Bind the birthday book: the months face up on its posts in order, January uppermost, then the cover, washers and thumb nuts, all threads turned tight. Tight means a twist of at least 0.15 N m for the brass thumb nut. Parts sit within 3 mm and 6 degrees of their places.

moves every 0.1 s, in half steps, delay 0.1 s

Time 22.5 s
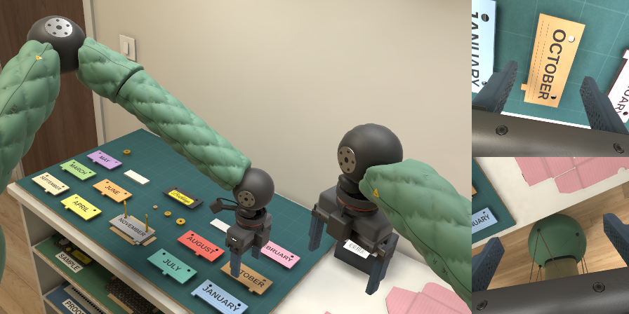C531 R553632385500600500565500424110e599599270 L518689442500600500561500579070e411573473

hold
hold
L500514497
L501532498
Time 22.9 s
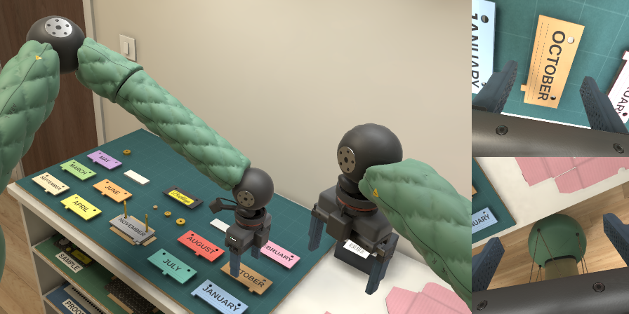C531 R553632385500600500565500424110e599599270 L518689442500600500561500579070e411574474

L500540500
L498532499
L498518496
hold
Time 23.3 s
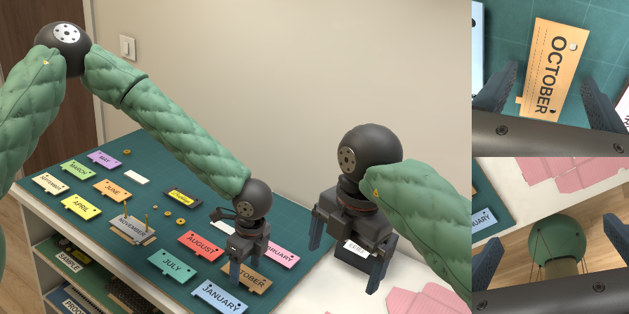C531 R553632385500600500565500424110e599599270 L518697442500600500561500579070e414577474

hold
hold
hold
hold
L500496500500500500476
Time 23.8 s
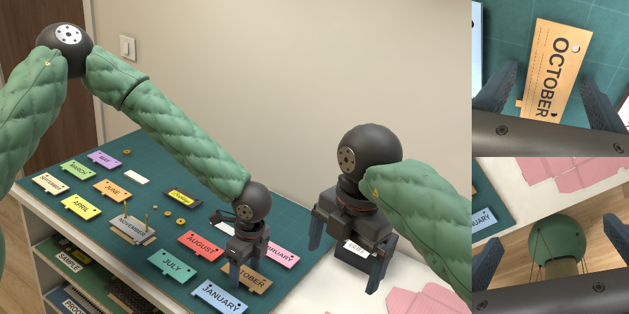C531 R553632385500600500565500424110e599599270 L518697442500600500561500579070e414577474

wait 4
L498498499500500500495
hold
hold
L498480499
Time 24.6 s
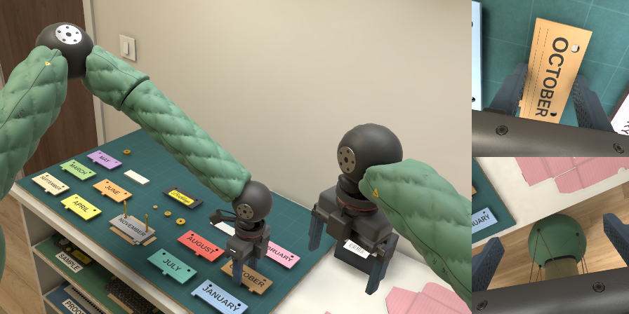C531 R553632385500600500565500424110e599599270 L518697442500600500561500579049e414577474

L497460498
L492430501
L480412507
L450422523e432490504
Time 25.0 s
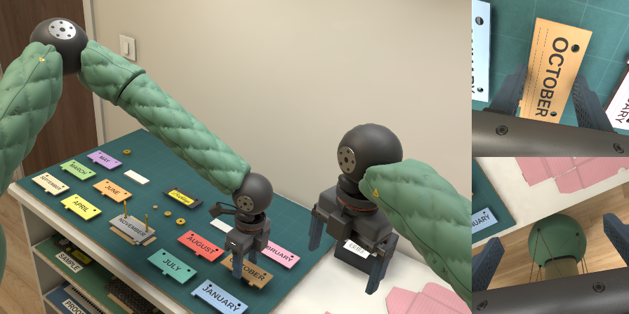C531 R553632385500600500565500424110e599599270 L517687442500600500561500579049e407571473

L422454537e410508513
L405480547e400522517
L401494549e400526513
L401500549e400532510
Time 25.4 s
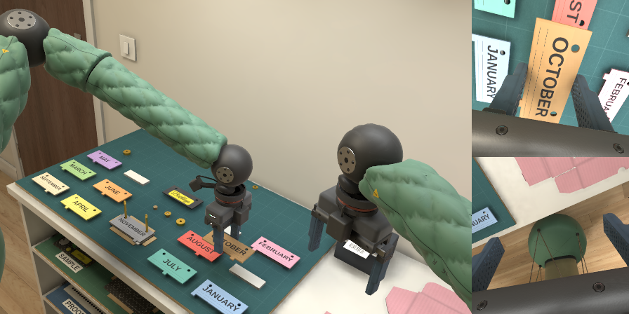C531 R553632385500600500565500424110e599599270 L498679452501600500561500579049e383574475

L402502547e400538507
L401500549e396542505
L401498546e394550501
L402498547
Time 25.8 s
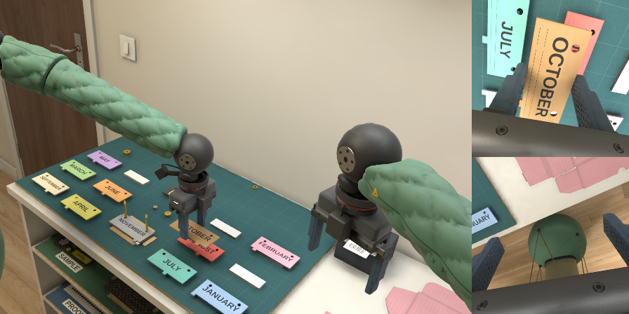C531 R553632385500600500565500424110e599599270 L480679461500600499561500579049e358583476

L400502547
L402500547
L404500545
L409498545
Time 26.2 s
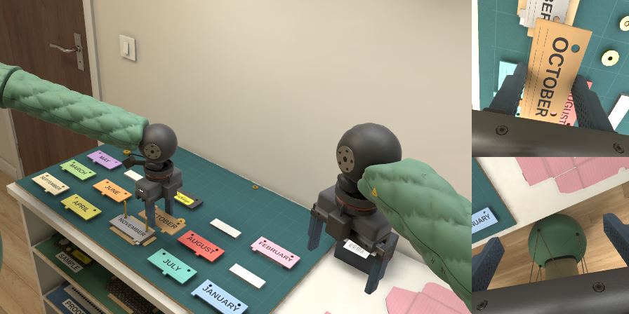C531 R553632386500600500565500424110e599599270 L459680471501600499561500579049e333598472

L416498542e420588480
L434498531
L458498519
L482496507
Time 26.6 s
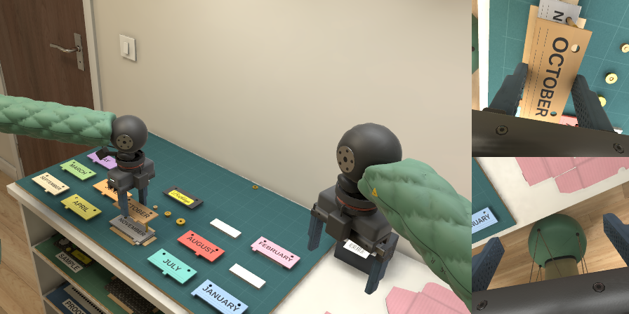C531 R553632386500600500565500424110e599599270 L444681479501600499561500579049e318615467

hold
hold
L498496499
hold
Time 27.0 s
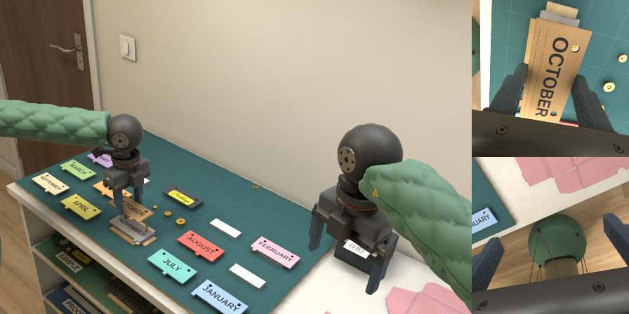C531 R553632385500600500565500424110e599599270 L443681480500600500561500579049e317616467

hold
L500494497
hold
hold
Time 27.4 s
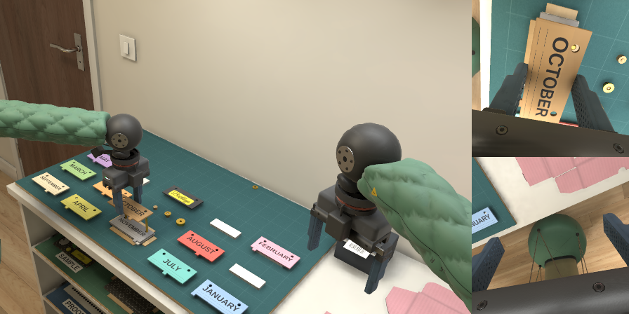C531 R553632386500600500565500424110e599599270 L442680480500600500561500579049e317616467

hold
hold
L500504497
L500512497
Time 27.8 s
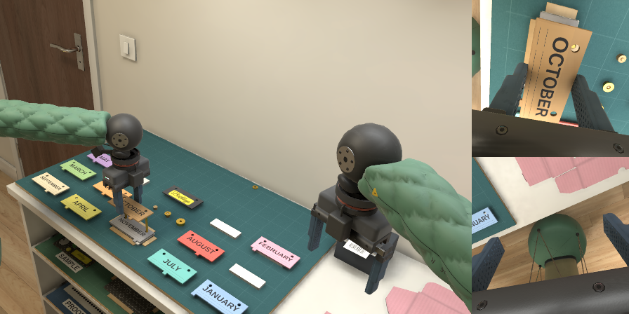C531 R553632386500600500565500424110e599599270 L443681480500600500561500579049e317616467

L498520496
L498530496
L500546497
L500554497
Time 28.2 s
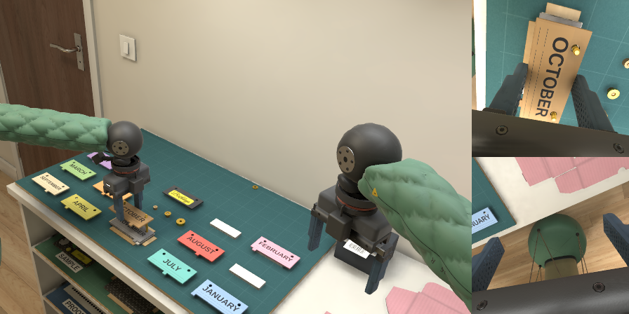C531 R553632385500600500565500424110e599599270 L443688480500600500561500579049e318616468

L500544497
L498528499
L498512499
hold
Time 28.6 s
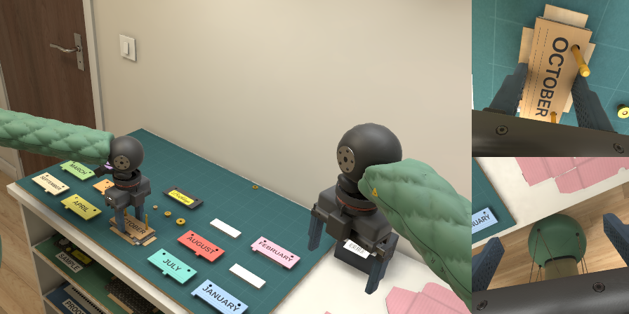C531 R553632386500600500565500424110e599599270 L443696480500600500561500579049e319616468

hold
L498496496500500500521
hold
hold
hold
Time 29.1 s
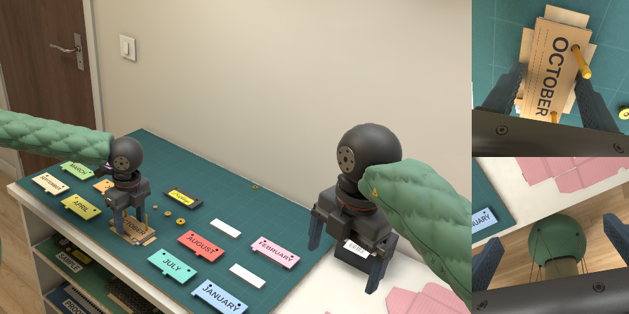C531 R553632386500600500565500424110e599599270 L442696480500600499561500579070e319617468

L500494497
L498480499
L493464502
L466458519
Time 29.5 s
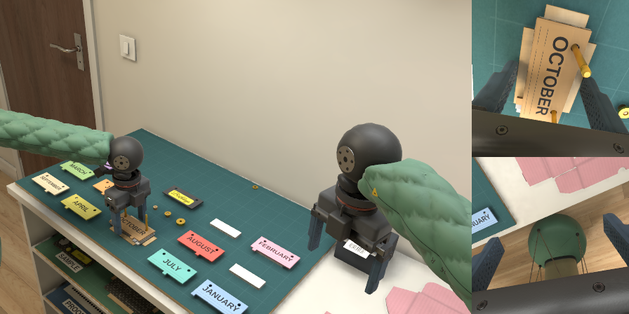C531 R553632386500600500565500424110e599599270 L442694480500600500561500579070e318617468

L435464537
L415478551
L405492557e448634456
L405500557502500501500e459618454
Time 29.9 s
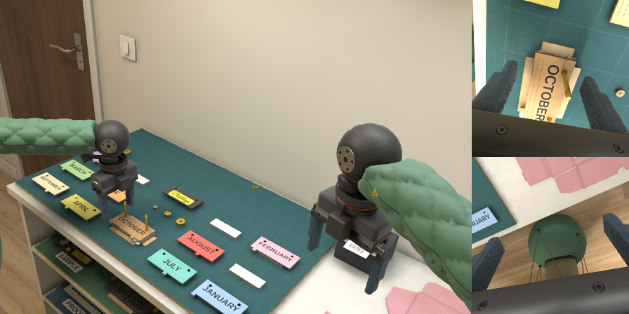C531 R552632386500600500565500424110e599599270 L429688489501600499561500579070e304645458

L405500557e465596454
L405498557
L405498557
L403500560
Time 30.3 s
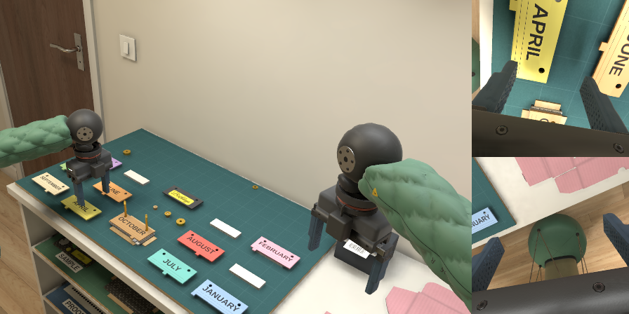C531 R553632385500600500565500424110e599600270 L407688502501600500561500579070e297666448

L403500560
L404498558e483526472
L404498558e485516476
L408498556e489512482
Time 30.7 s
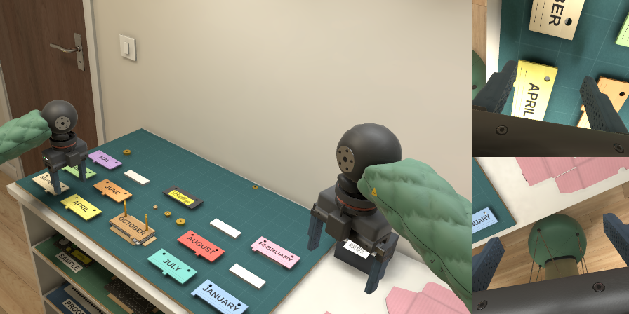C531 R553632386500600500565500424110e599600270 L389688514501600500561500579070e293675440

L417498551e491504488
L437496538e486486492
L460496523e484468498
L481496508e490470503
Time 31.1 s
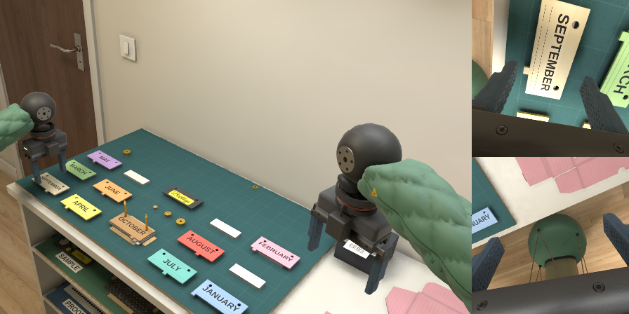C531 R553632386500600500565500424110e599600270 L374689523501600500561500579070e290674437

L494496501
hold
hold
hold
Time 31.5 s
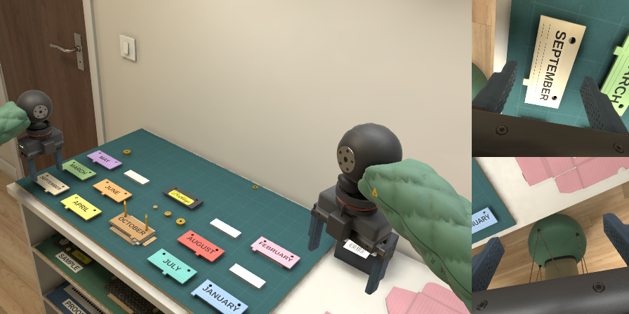C531 R553632386500600500565500424110e599600270 L372689524500600500561500579070e290673437

hold
hold
L501496496
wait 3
L501514498e495480504
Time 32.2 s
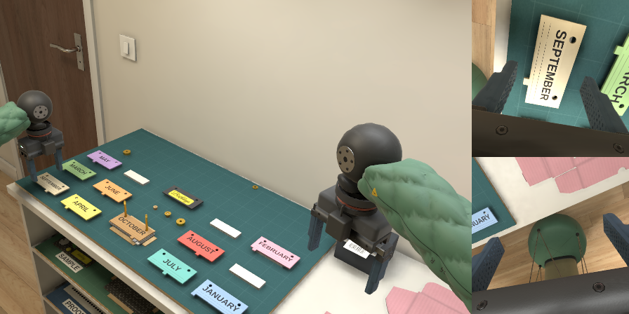C531 R553632386500600500565500424110e599600270 L373689524500600500561500579070e290673437

L503530500e489468502
L501536498e493474502
L502530497
L502518497
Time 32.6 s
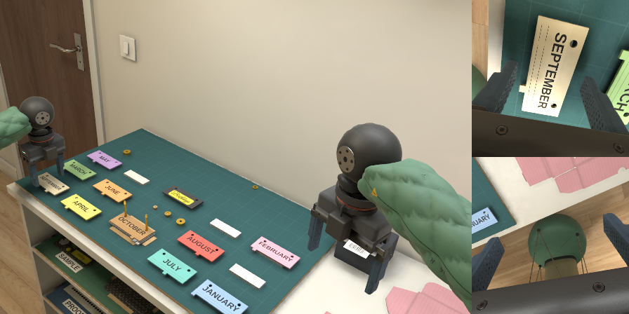C531 R553632385500600500565500424110e599600270 L373696524500600500561500579070e288670436

L501504498
hold
hold
L500496497500500500476
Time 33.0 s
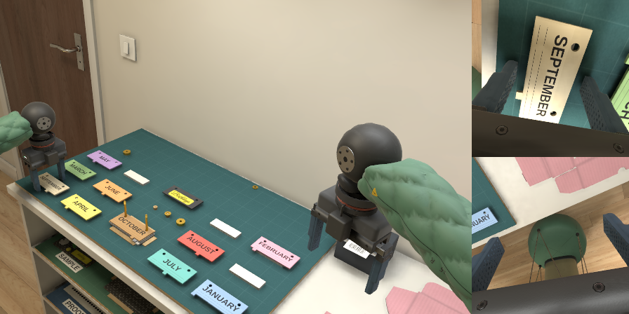C531 R553632386500600500565500424110e599600270 L373697524500600500561500579070e288670435

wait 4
L500496497500500500495
hold
hold
L500478497
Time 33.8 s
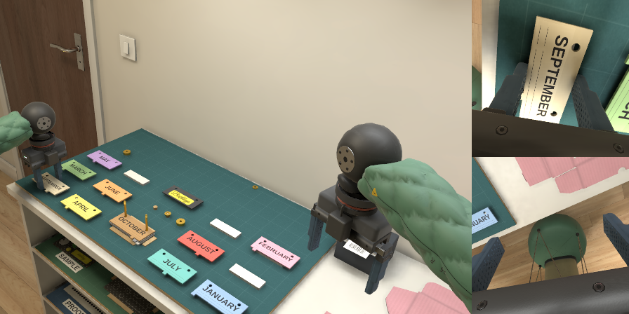C531 R553632386500600500565500424110e599600270 L373697524500600500561500579049e288670436

L501458496
L506430492
L515414486
L542424471
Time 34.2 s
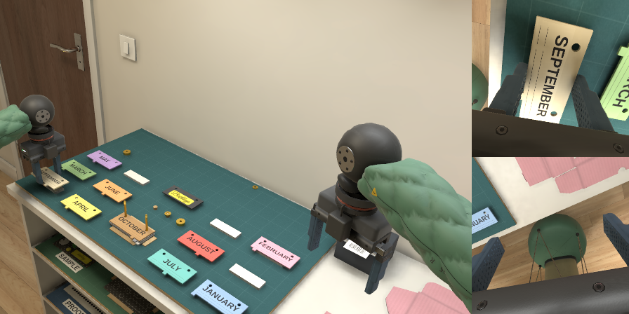C531 R553632385500600500565500424110e599600270 L375685523500600500561500579049e289668438

L566450455e516462532
L585476443e516460532
L590492440e518460533
L588500439e522462534
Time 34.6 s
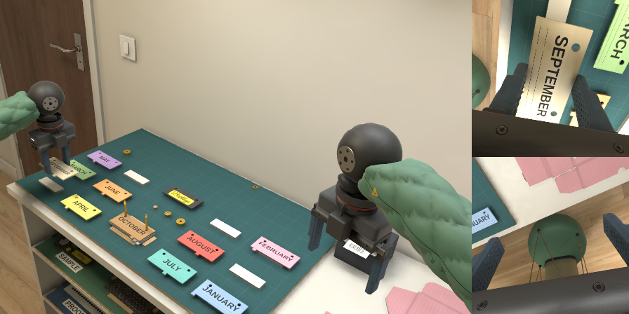C531 R553632385500600500565500424110e599600270 L391679513499600500561500579049e292661444

L588500439e521450536
L590500440
L590500440
L591498438
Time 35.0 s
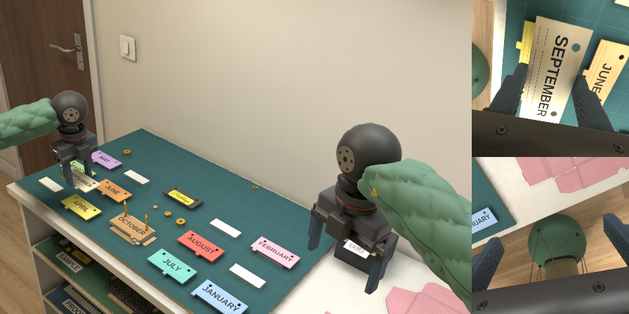C531 R553632386500600500565500424110e599600270 L408679502499600500561500579049e297651452

L591498438
L592500437
L591500438
L586500442
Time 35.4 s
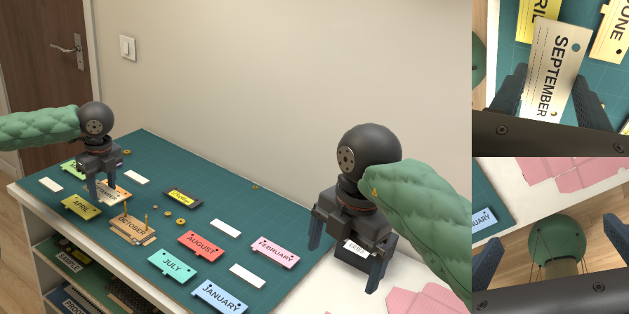C531 R553632386500600500565500424110e599600270 L427680489499600500561500579049e307635461

L577498447
L557498460
L538498473
L517498488
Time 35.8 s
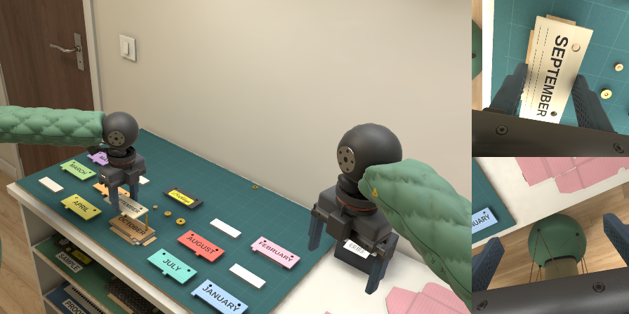C531 R553632386500600500565500424110e599600270 L442680480499600500561501579049e316621467

L504496495
hold
L500496497
Le508498506
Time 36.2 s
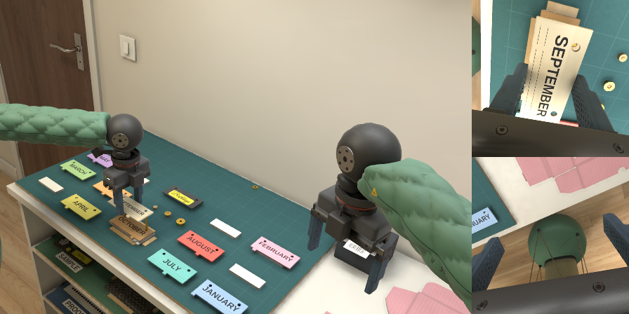C531 R553632386500600500565500424110e599599270 L443680479500600500561500579049e317620468

L500504497
L500514497
L500520497
L500526497
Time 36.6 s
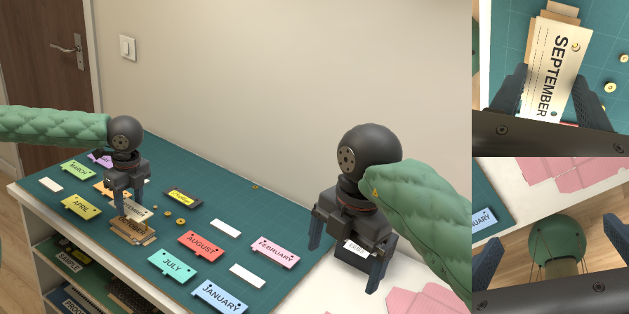C531 R553632385500600500565500424110e599599270 L443683479500600500561500579049e317621468

L500540497
L500550497
L498544499
L500526497
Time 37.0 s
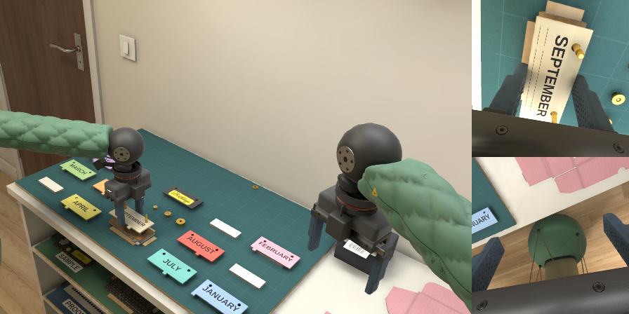C531 R553632386500600500565500424110e599599270 L443692479500600500561500579049e318622468

L500510497
hold
hold
L500496497500500500521
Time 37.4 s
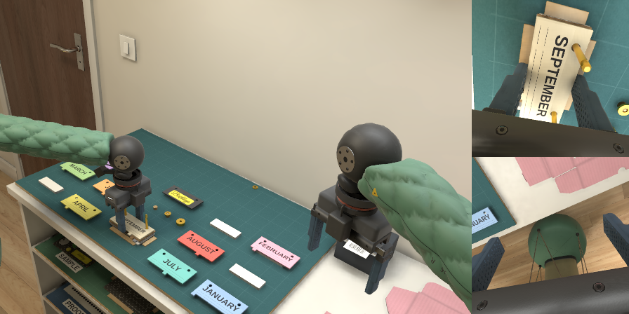C531 R553632385500600500565500424110e599599270 L443695479500600500561500579049e318622468

hold
hold
hold
hold
hold
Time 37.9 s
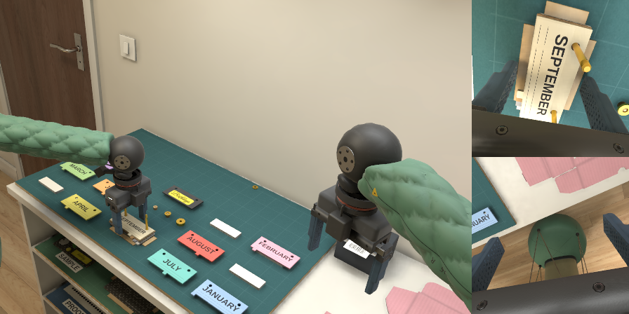C531 R553632386500600500565500424110e599599270 L443695479500600500561500579070e318622468

L500488497
L502472497
L524464491
L560468480e573432532
L590480470e608410543
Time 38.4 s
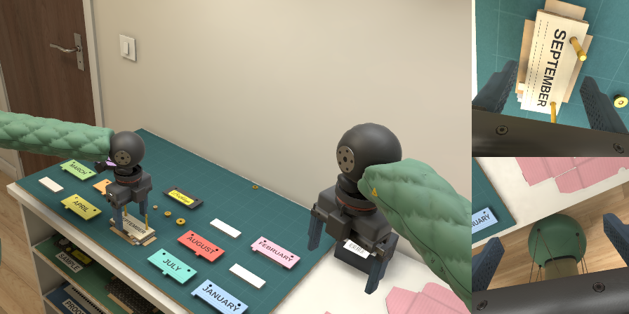C531 R553632385500600500565500424110e599600270 L449689478500600500561500579070e324616471

L605490466e629412544
L608494466e636424539
L602498467
L600496467e636426519
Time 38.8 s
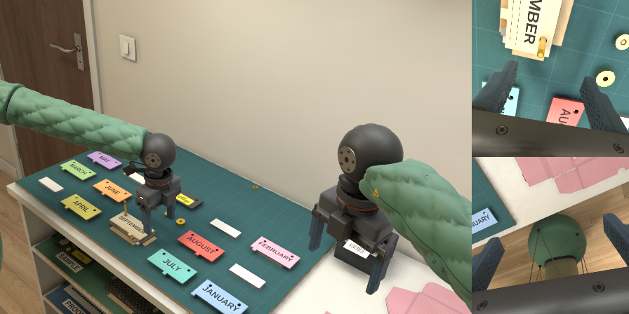C531 R553632386500600500565500424110e599599270 L471689471499600500561501579070e350599479

L594496468e633424509
L579494474
L552496481
L528498489
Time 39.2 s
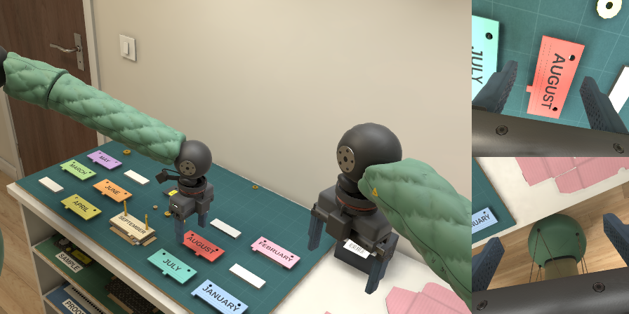C531 R553632385500600500565500424110e599599270 L487689466499600500561501579070e370587480

hold
hold
hold
hold
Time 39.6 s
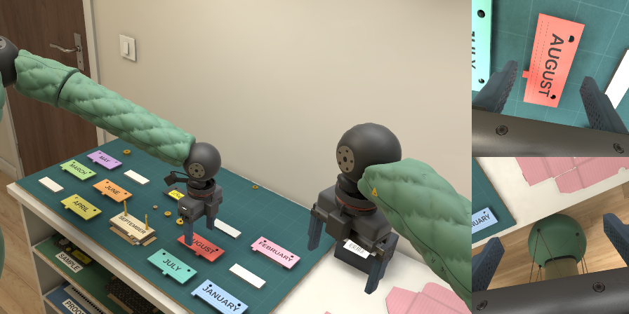C531 R553632386500600500565500424110e599599270 L489689466500600500561500579070e372587480

L501514498e528490499
L500532497e541478496
L500538497
L500532497
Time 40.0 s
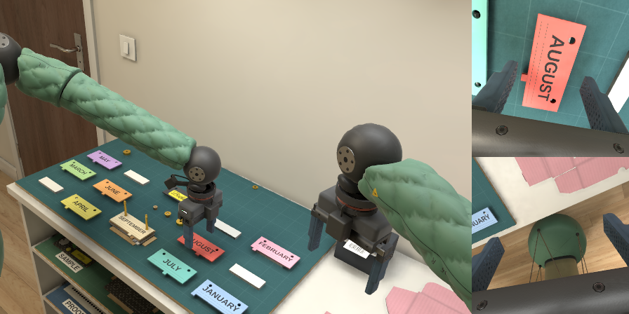C531 R553632385500600500565500424110e599599270 L489693466500600500561500579070e376584479

L498518499
hold
hold
hold
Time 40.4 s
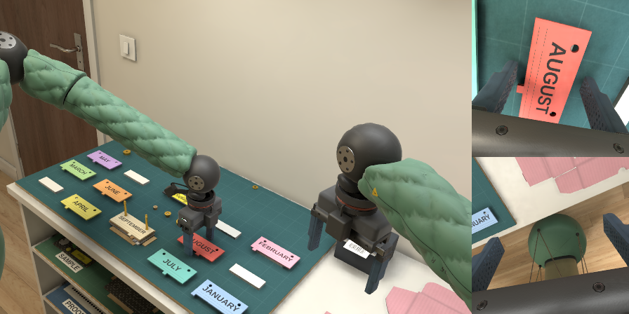C531 R553632386500600500565500424110e599599270 L489697466500600500561500579070e376585480

L501496496500500500476
hold
hold
hold
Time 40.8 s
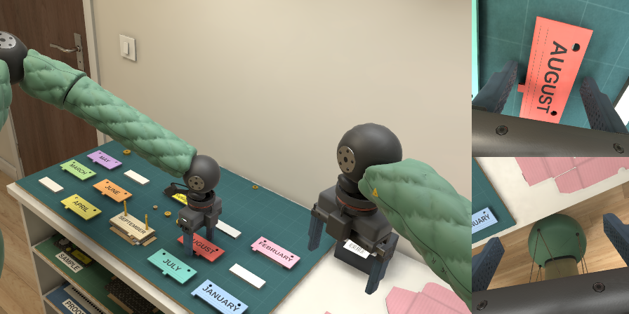C531 R553632385500600500565500424110e599599270 L489697466500600500561500579049e377585480

hold
hold
L498480499502500501495
L498460499
L493430500
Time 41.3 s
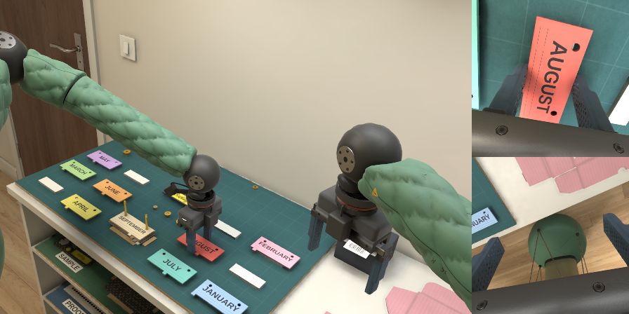C531 R553632386500600500565500424110e599599270 L489695466500600500561500579049e376583479

L480412503
L452422511
L420450520e408526493
L401478529
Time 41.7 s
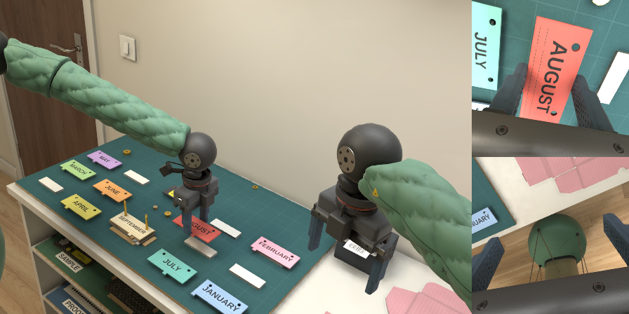C531 R553632385500600500565500424110e599599270 L482680468500600500561500579049e360583476

L396496529500500500500
L396502529
L395504527
L402502527
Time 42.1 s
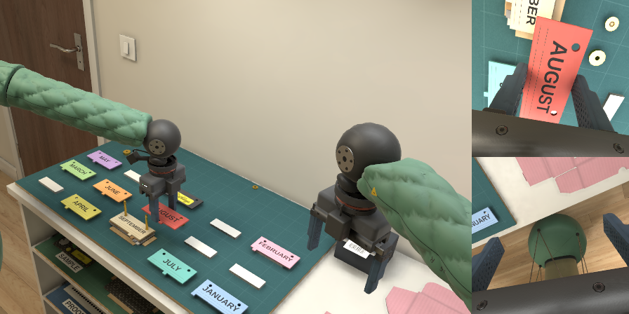C531 R553632386500600500565500424110e599599270 L461679474501600500561500579049e334598472

L409500525
L431500519
L456500512
L481498506
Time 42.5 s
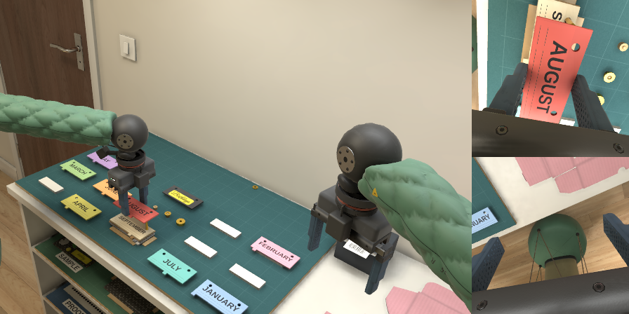C531 R553632385500600500565500424110e599599270 L443680479500600500561500579049e318614467

hold
hold
hold
hold
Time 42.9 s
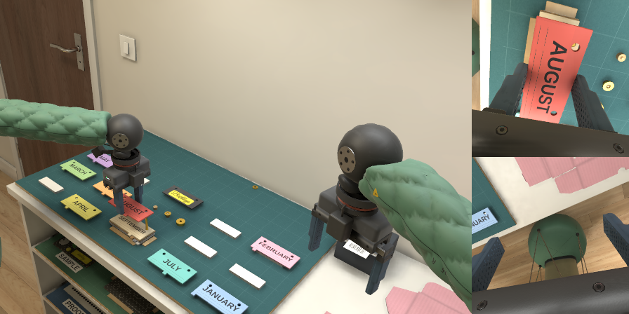C531 R553632385500600500565500424110e599599270 L443680480500600500561500579049e317615467

hold
hold
L497496498
hold
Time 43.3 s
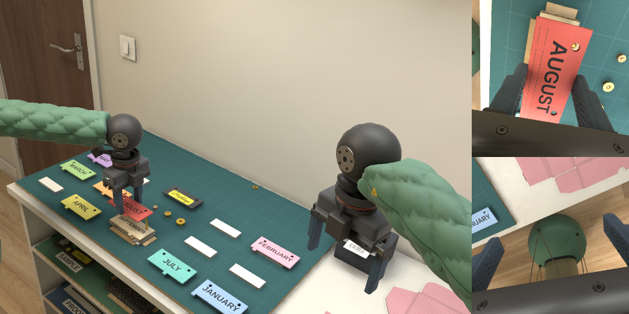C531 R553632386500600500565500424110e599599270 L443680480500600500561500579049e317615467

hold
hold
L501504496
L504512495e514492508
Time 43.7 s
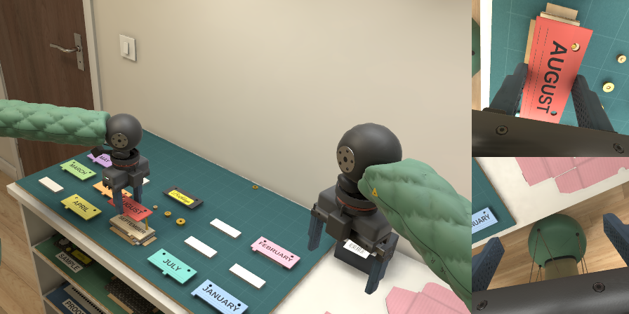C531 R553632385500600500565500424110e599599270 L442681480500600500561500579049e317616467

L501518496e512492507
L500524497e512494507
L500536497
L500548497
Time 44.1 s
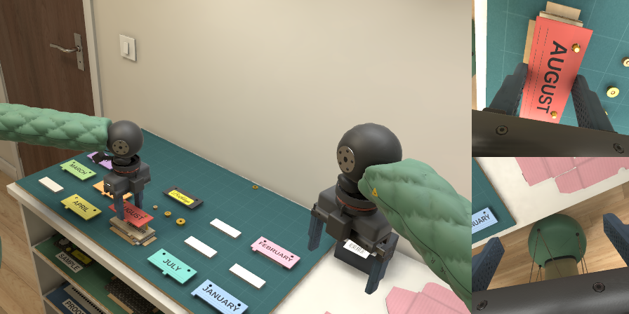C531 R553632386500600500565500424110e599599270 L443687479500600500561500579049e318617468

L500538497
L500526497
hold
hold
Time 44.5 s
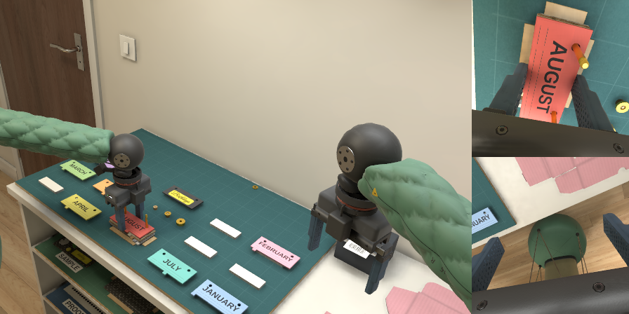C531 R553632385500600500565500424110e599599270 L443694479500600500561500579049e319616468

hold
L498498499500500500521
hold
hold
hold
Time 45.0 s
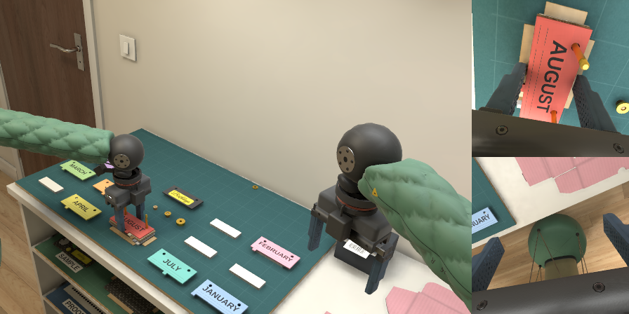C531 R553632386500600500565500424110e599600270 L443694480500600500561500579070e319617468

L498494496
L498480496
L500462497
L502434494
